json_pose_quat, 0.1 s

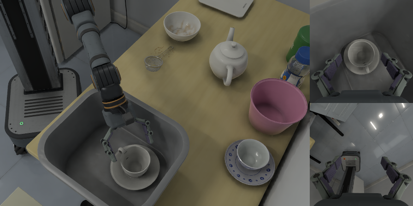R 641 -216 183, 0 0 -100, 0 -100 0, 106. L 757 400 98, 61 22 -76, 34 -94 0, 106. Camera 1181 339 940, -56 15 -81, 19 98 5
{"right": {"position": [0.641, -0.216, 0.183], "rotation": [0.000, 1.000, 0.000, -0.001], "gripper": 0.106}, "left": {"position": [0.757, 0.400, 0.098], "rotation": [0.060, -0.925, -0.160, -0.338], "gripper": 0.106}}

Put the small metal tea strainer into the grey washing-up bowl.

{"right": {"position": [0.642, -0.216, 0.183], "rotation": [0.000, 1.000, 0.000, 0.000]}, "left": {"position": [0.756, 0.400, 0.100], "rotation": [0.060, -0.926, -0.160, -0.337]}}
